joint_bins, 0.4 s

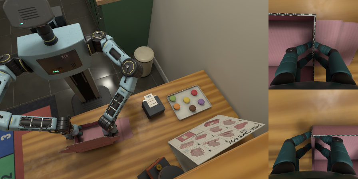R joints 102 23 -126 103 95 -58 -9, 425 -84 818, 0 -1 -100, 11 99 -1, 4, tips 18 -10 128, 19 10 129, -19 10 128, -19 -10 128. L joints 99 25 -126 89 100 -59 -38, 488 126 806, -1 0 -100, 11 99 0, 0, tips 18 5 130, 19 -7 130, -19 -6 130, -19 7 130. Torso joints 672. Base. Camera 731 173 1795, -43 18 -89, 37 93 2

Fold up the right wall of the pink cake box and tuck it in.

129 128 128 129 127 128 129 0 128 128 128 128 128 128 128 128 128 128 128 128 130 129 129 130 128 126 129 0 128 128 128 128 128 128 128 128 128 128 128 128 128 128 128 128
